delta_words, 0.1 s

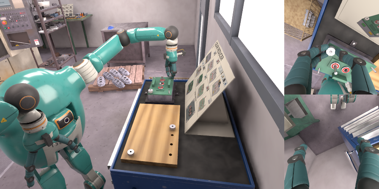R -304 460 388, 0 100 0, 60 0 80, 126, tips 0 -75 146, 12 74 147, -12 74 147. L 126 494 992, 0 100 0, 24 0 -97, 15, tips 0 16 145, 12 -15 146, -12 -16 146. Base. Camera 1534, -4 52 85, 100 8 0

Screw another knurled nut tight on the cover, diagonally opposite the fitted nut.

R right 0 L left 1 cw 26 close 15t500485494i500512495m500512495
